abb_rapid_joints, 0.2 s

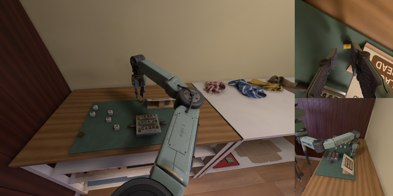R joints 40 100 -82 75 -82 101 9, 821 -21 83, -1 0 -100, 46 -89 -1, 28. Torso joints 592. Base. Camera 242 -10 514, 78 -9 -62, -11 -99 0
MoveAbsJ [40.4,100.1,-81.7,75.2,-81.7,100.7,9.0], vmax, fine, tool0;
g_MoveTo 28.1;
Set_torso [592.3];
Set_base [0.0,0.0,0.0];

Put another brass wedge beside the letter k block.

MoveAbsJ [39.3,99.1,-82.5,73.1,-83.2,99.7,-0.9], vmax, fine, tool0;
Set_base [0.1,0.0,0.0];
